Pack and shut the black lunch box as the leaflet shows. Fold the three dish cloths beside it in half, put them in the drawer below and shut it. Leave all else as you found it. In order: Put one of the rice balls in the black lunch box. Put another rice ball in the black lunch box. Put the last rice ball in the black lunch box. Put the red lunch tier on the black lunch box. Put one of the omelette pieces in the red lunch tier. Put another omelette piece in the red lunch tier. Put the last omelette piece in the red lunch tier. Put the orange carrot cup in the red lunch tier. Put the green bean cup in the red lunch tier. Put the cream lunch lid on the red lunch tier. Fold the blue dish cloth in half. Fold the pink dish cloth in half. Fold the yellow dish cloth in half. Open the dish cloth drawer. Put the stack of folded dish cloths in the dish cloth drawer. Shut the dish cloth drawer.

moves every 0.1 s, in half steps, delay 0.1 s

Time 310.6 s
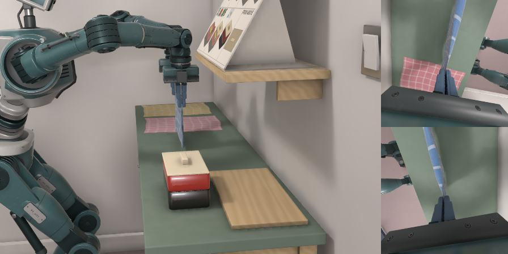C515 R491587644500600507599500512003e443524584 L485586699501600493401500488002e431524755

hold
hold
hold
hold
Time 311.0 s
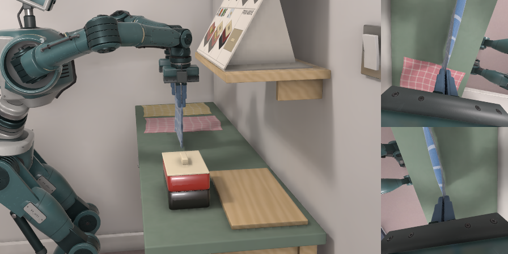C515 R491587644500600507599500512003e443524584 L485586699501600493401500488002e431524755

hold
hold
hold
hold
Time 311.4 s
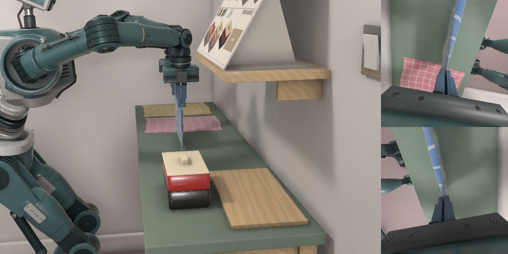C515 R491587644500600507599500512003e443524584 L485586699501600493401500488002e431524755

hold
hold
hold
R494506499 L494506499
R485514499502500498500 L485512497500500498500
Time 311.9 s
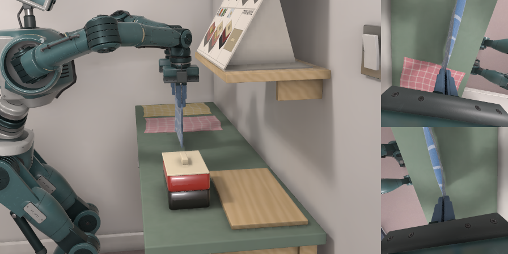C515 R491587644500600507599500512003e443524584 L485586699501600493401500488002e431524755

R477520497501500494500 L477520497501500494500
R473524495501500494500 L473524497501500494500
R473526495501500494500 L471524496501500494500
R471528496501500494500 L471526496501500494500
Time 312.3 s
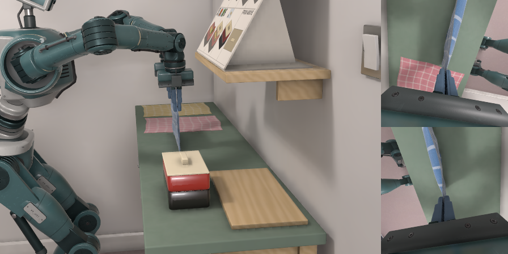C515 R487591644503600507599496512003e441525580 L480590698504600493401503488002e430523758

R471526496501500494500 L471526496501500494500
R471524498501500494500 L471526496501500494500
R473526497501500494500e489500486 L471526496501500494500e493490508
R473526495501500494500 L471526498501500494500
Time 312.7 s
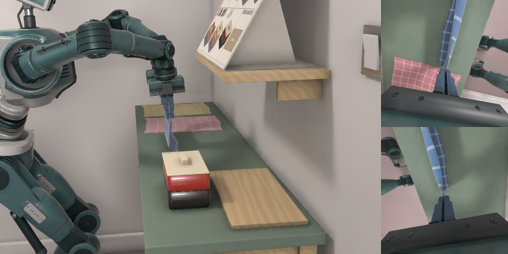C515 R480596643508599508599491512003e438527576 L474595698509599494401508488002e429523761

R471526496501500494500 L471524496501500494500
R471526496501500494500 L471524496501500494500
R473526495501500494500 L471526496501500494500
R473526495501500494500 L471526496501500494500
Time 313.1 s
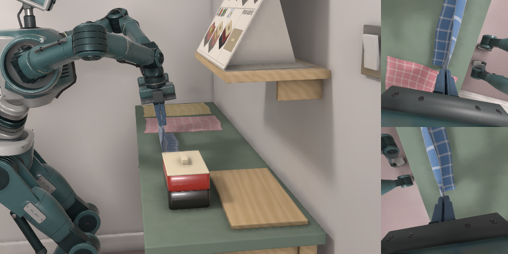C515 R474602642512599509598487512003e435528572 L468601697514599494402513488002e428521762

R471526496501500494500 L471526496501500494500
R471526496500500492500 L471524496501500494500
R473526495500500492500 L471526496501500494500
R473526497501500494500 L471526496501500494500
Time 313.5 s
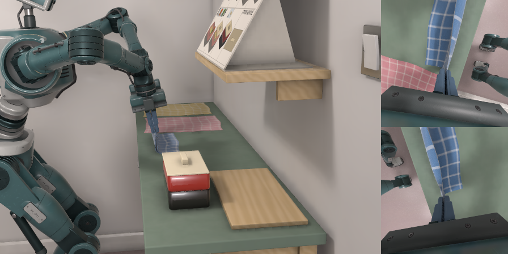C515 R468608641517598509598482512003e433531569 L462606696519598495402518488002e428521762

R471526498501500494500 L469526496501500494500
R471528496501500494500e494528489 L471524496499500494500
R473526495501500494500e494530489 L471524496501500494500
R473526495501500494500 L471526496501500494500
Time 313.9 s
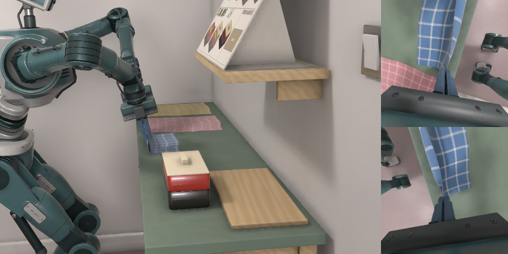C515 R462613641522597510597477512003e432535567 L456612695523597495403523488002e428521761

R471526496501500494500 L471526496501500494500e507500482
R471526496501500494500e494524493 L471526498501500494500
R474524495501500494500e492532491 L475522497501500494500
R477522497499500494500e494532489 L475522497501500496500
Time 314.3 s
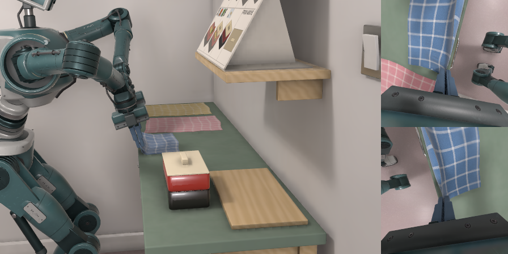C515 R456619640526596510595472512002e431539565 L450617695528596496405527488002e430522758

R483516497499500496500e497516495 L481516498501500496500
R487512499 L487510499
R494506499500500498500 L494506499
R498502498
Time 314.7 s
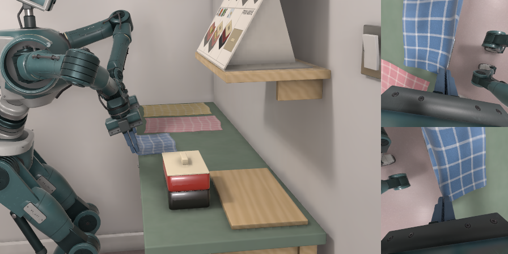C515 R452622639529595510595470512003e430543563 L446621694531595497405530488002e431524756

hold
hold
R500500500
R500500500500500500540 L500500500500500498540
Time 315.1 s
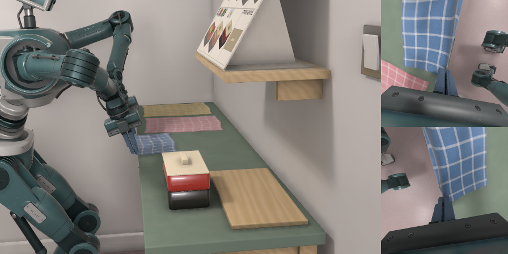C515 R452623639530595510594469512003e430544563 L445621694531595497405530489002e431524756

R500500500500500500540 L500500500500500498540
R500500500500500500540 L498500500500500500540
R500500500500500500539 L500500500500500500540
hold
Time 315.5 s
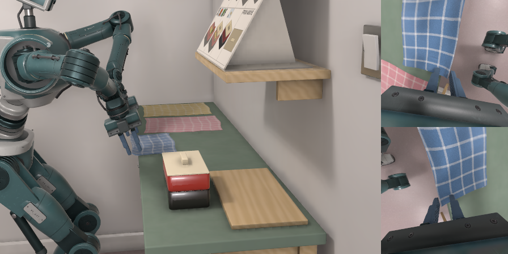C515 R452623639530595510594469512030e430544563 L445621694531595496406531488029e431524756

hold
hold
hold
hold
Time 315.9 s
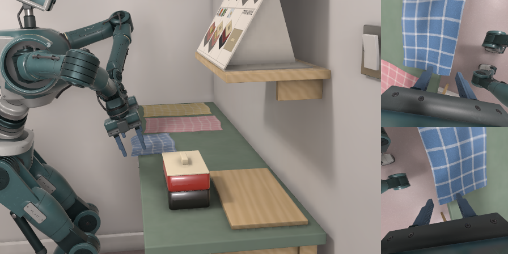C515 R451623639530595510594469512055e430544563 L445621694532595496406531488055e431524756

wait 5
R498492500 L498492500
R498482500 L498482500
R498472498 L498470498
R496466499 L498464498
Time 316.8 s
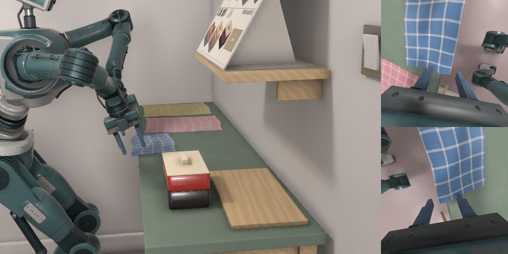C515 R451620639530595510594469512055e429543563 L445619694532595496406531488055e431523756

R496464501 L498464500
R500466502 L501466504500500502500
R506470511501502504500 L506472511499500506500
R511476522500502508500 L515478521500502508500
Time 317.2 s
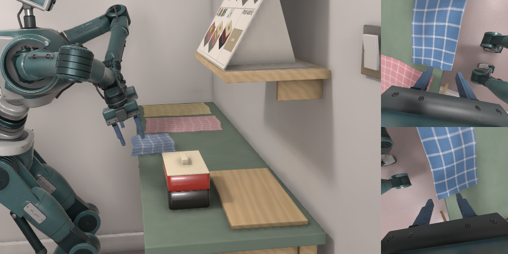C515 R451613639530595510594469512055e427541562 L445611694530595496405530489055e428518758

R524480538498502511500 L529484539500502510500e478490543
R536482554499502513500 L540486555498502511500e473496555
R543484569500502512500 L551486567498502511500
R547486578500502512500 L555490576500502512500
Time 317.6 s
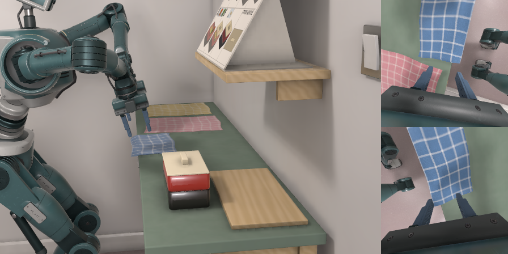C515 R457609649522597509597477510055e435536569 L451607703523597495403523490055e423516767

R547492578499502513500e556484582 L553494579500502512500
R544494577498502511500e548488582 L548496576498502511500
R539496571500500508500e538494574 L541498571500502508500
R534500566502500508500 L537502568500502508500
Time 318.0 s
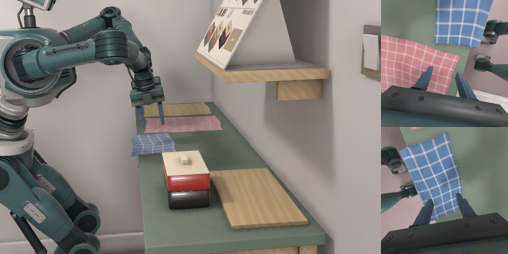C515 R466607665514599507599486509055e447533587 L462606720515599494401514491055e418520779

R532502567501502506500 L537502568501500506500
R531506569499502506500 L535506570501500506500
R529504572499500506500 L531506571499502506500
R529506570501500506500 L531508569499502506500
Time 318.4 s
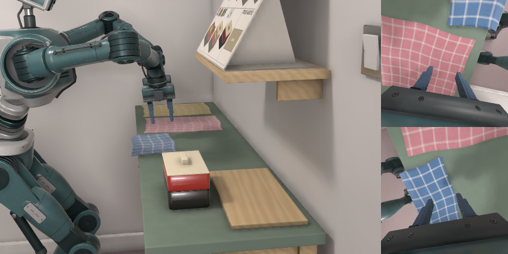C515 R473608680508599507599491508055e453534602 L469607734509599493401509491055e414524786

R527508570501502506500 L531510569501502506500
R527510570499502506500 L531510569501502506500
R528512568499502506500 L531512569499500506500
R528514564501500506500 L532514565499500506500
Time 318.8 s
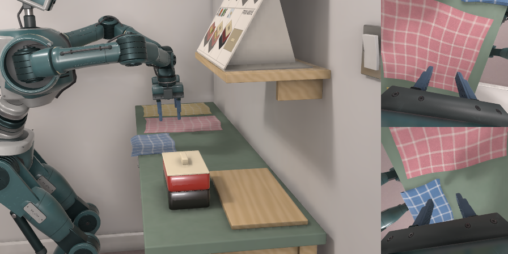C515 R479609695503600506600496508055e457538618 L476609749504600493400504493055e413529789

R528516557501500506500 L531516561501502506500
R530518555501502504500 L533518559501502504500
R530528547 L531526551500500502500
R526536537500500500500 L527532543
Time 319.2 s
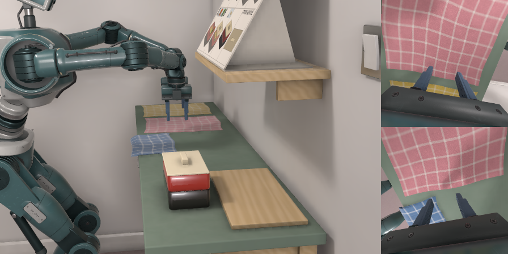C515 R485613707499600507600500507055e456544634 L483612762500600492400500493055e414534789

R522534526 L523530532
R516526519 L517524521
R508514511 L510512510
L503504504
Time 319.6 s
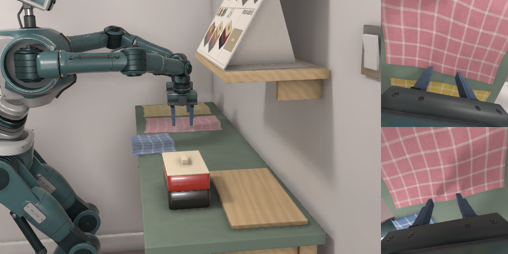C515 R490619712499600507600500507055e454549644 L487618768500600492400500493055e417540787

hold
hold
R502502500 L500502500
R502504500 L500506498
R500510500 L502510498
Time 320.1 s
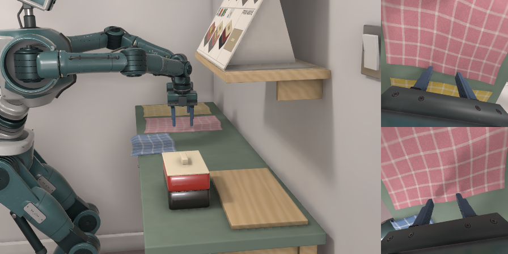C515 R490620713500600507600500507055e454550644 L487618768501600493400500493055e417540787

R500512500 L502512498500502500500
R500514500500502500500 L502512498e507498492
R502514500 L499514496e507502494
R502514500 L501512496e505508497
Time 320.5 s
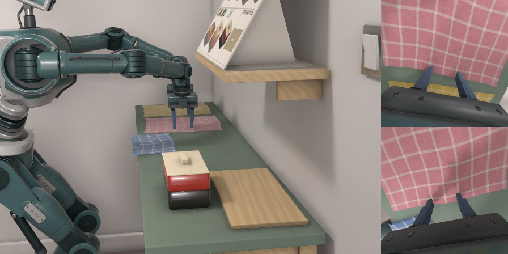C515 R490622713500600507600500506055e454551645 L487621768500600493400500494055e418541786

R502512502 L499512496e504504497
R500510502 L500510498500502500500e504504497
R500508500 L500508498
hold
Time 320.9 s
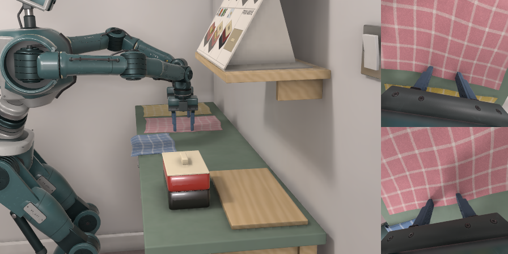C515 R490624713500600507600500506055e454553645 L487623767501600493400500495055e419542786

hold
hold
R500506500500502500493 L500504500500500500493
hold
hold
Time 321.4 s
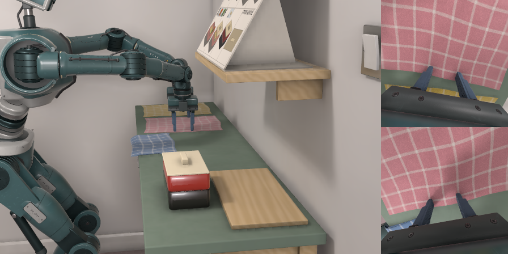C515 R490624713500600507600499505051e454553645 L487623767501600493400500495053e419542786

hold
R500506500500500502495 L500504500500500502495
hold
hold
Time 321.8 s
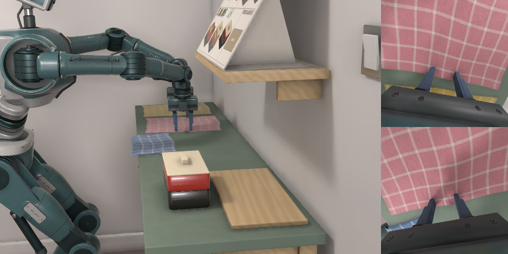C515 R490624713500600507600500505044e454553645 L487623767500600493400500495044e419542786

hold
R500506500500500500494 L500504500498500500495
hold
L500504500500500500500
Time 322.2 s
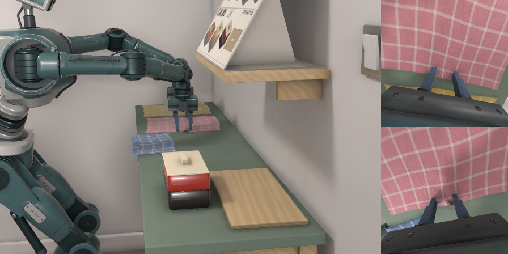C515 R490624713500600507600499505039e454553645 L488623767500600493400500495039e419542785

hold
hold
R498506500500500500495 L500504500500500500494
hold
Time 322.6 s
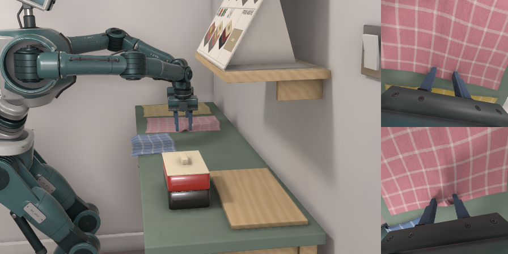C515 R490624713500600507600499505035e454553645 L488623767501600493400500495035e419542786

hold
hold
R500506500500500502494 L500504502500500500495
hold
hold
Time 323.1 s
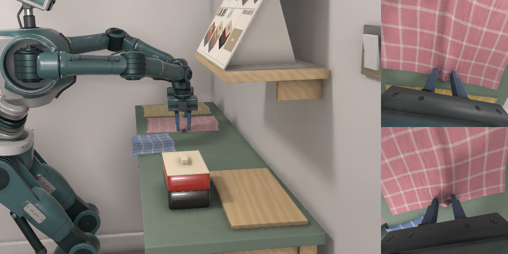C515 R490624713500600507600499505029e454553645 L488623767501600493400500495029e419542786

R500506498500500500495 L498506500498500500495
hold
L498504500500500502500
R500506500498500500494 L500506502500500502494
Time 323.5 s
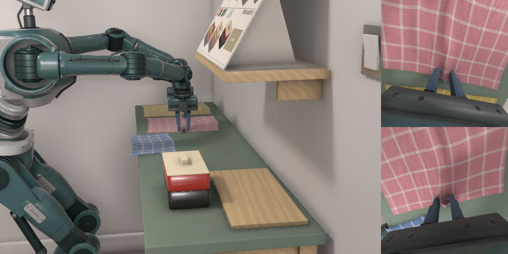C515 R490624713500600507600499505024e454553645 L488623767501600492400500495024e419542786

hold
hold
hold
R500506500500500502495 L498504500500500500495
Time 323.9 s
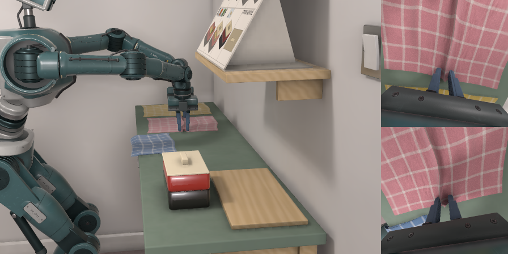C515 R490624713500600506600499505019e454553646 L488623767500600492400500495019e419542785

hold
hold
hold
R498506498500500500495 L498506502500500502496
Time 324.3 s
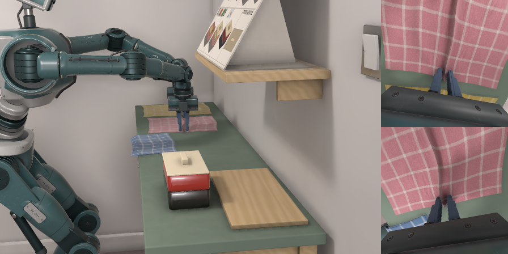C515 R490624713500600507600500505014e454553646 L488623767501600493400500495014e419542786

hold
hold
R500506500 L500504502500500500500
R500506500500500500497 L500504502500500500496
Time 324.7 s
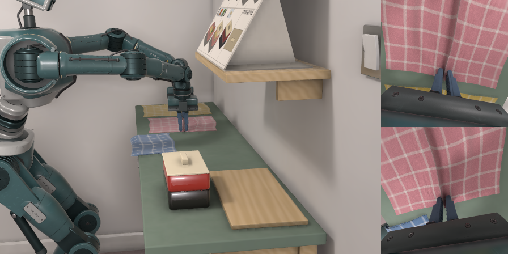C515 R490624713500600507600499505009e454553645 L488623767500600493400500495010e419542785

hold
R500506498500500500503 L498506502500500500504
hold
R500506498498500502495 L498504502500500502495
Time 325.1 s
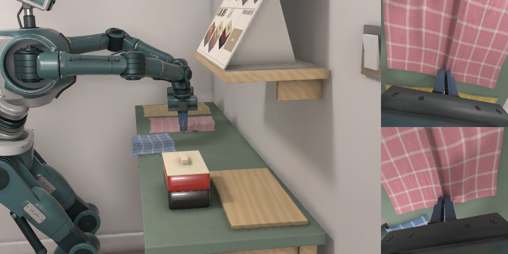C515 R490624713501600507600499505005e454553645 L488623767501600492400500495004e419542786

hold
hold
R500506498500500500500
hold
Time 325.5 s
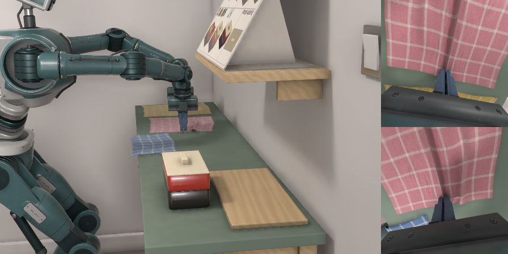C515 R490624713500600507600500505003e454553646 L488623767500600493400500495002e419542786

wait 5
R500500498 L500498502
R500492498 L500492502
R500480498 L500480500
R500470500 L498470500
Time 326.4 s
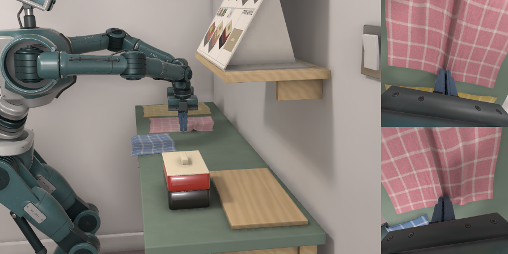C515 R490624713500600507600500505003e454552645 L488623767500600492400499495002e419542786

R500466500 L498466502
R498464498 L500464502
R498464498 L500464500
R498464498 L498462500
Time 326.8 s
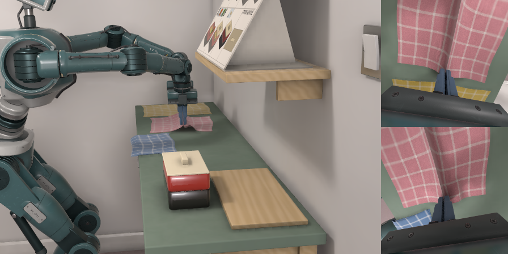C515 R490617713500600507600500505003e454548644 L487616767500600492400500495002e418538787

R498464500 L496464501
R498462498 L498464500
R498462498 L498462500
R498460498 L498460498
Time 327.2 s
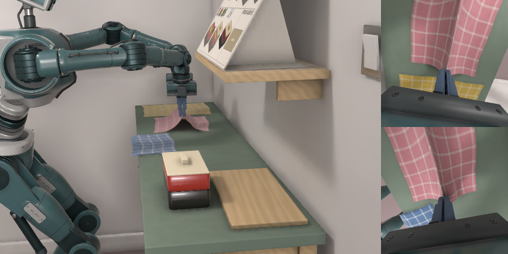C515 R489609713500600507600500505003e454544643 L487608767500600492400500495002e416535787

R495460497 L498458498
R497456495 L497458496
R496456493 L497456495e493474497
R496456493 L496456493
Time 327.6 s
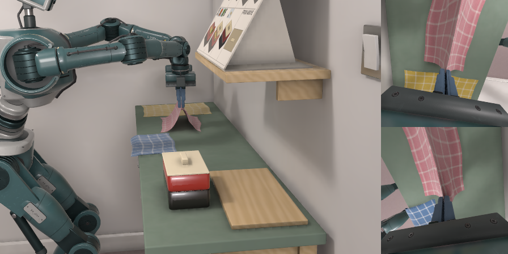C515 R489600712500600507600500505003e454539641 L486599767500600492400500495002e415531788

R494460491e498472490 L496458491
R496462489 L496464491
R496468489 L496470489
R496474489 L496474489
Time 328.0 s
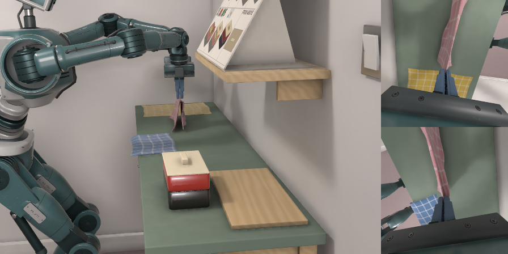C515 R488592710500600507600499505003e454534639 L485590765500600492400500495002e413526787

R495482485 L495482485
R496486480500498500500 L496486480500498500500
R498490472 L496490472
R498492462 L496494462
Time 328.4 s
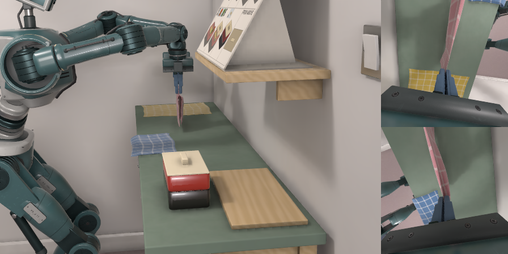C515 R487587707500600507600499506003e454531635 L484586761500600492400500494002e413524787

R500494451500498500500 L496494452500498500500
R500494443 L496494444
R501494436 L497494435500498500500
R501496434498498500500 L498496433e515484472
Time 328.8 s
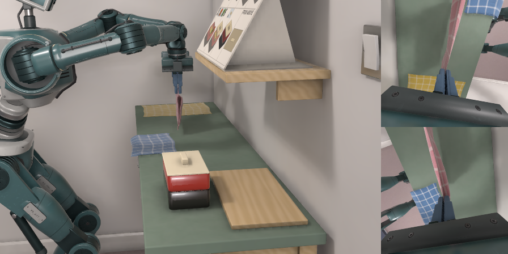C515 R487586697500600507600499507003e455530625 L484584752500600493400500493002e415522784

R502498432 L498496433500498500500
R502498432500498502500 L499498435
R501498436500498502500 L499498437500498500500
R502500440 L498500439
